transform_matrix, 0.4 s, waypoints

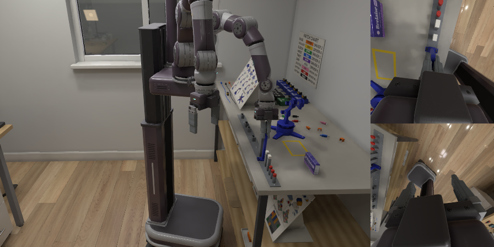R 184 -453 290, 0 0 -100, -57 -82 0, 94. L 409 -157 127, 7 -24 -97, -97 -26 0, 9. Base. Camera 344 -1365 725, -22 88 -42, 97 24 -1
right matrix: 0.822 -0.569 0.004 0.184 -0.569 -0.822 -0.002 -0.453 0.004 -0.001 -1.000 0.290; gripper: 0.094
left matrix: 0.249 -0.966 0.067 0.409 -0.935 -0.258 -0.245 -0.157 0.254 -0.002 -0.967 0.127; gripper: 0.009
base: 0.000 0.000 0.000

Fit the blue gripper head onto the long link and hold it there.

right matrix: 0.825 -0.566 0.004 0.185 -0.566 -0.825 0.000 -0.453 0.003 -0.002 -1.000 0.290
left matrix: 0.248 -0.967 0.067 0.409 -0.936 -0.257 -0.240 -0.157 0.249 -0.003 -0.968 0.147; gripper: 0.000
base: 0.000 0.000 -0.001
